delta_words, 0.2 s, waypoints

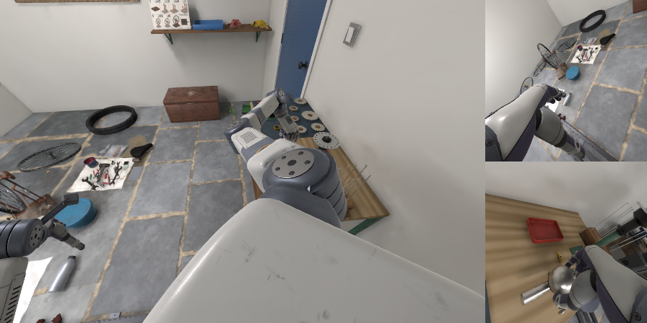R 235 558 642, 0 100 0, 72 0 -69, 37, tips 14 11 125, 15 82 126, 6 44 74, -10 41 66, -21 39 60. L -526 518 153, 0 100 0, 88 0 -48, 96, tips 15 12 123, 21 -106 124, 4 -106 125, -13 -107 122, -28 -104 102. Base. Head -61 49. Camera 662, 0 75 66, 100 0 0

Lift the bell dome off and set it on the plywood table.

R right 0 ccw 7 close 16t501509499i501490499m500500498r500500499l500500498 L right 0 B500500500 E500500
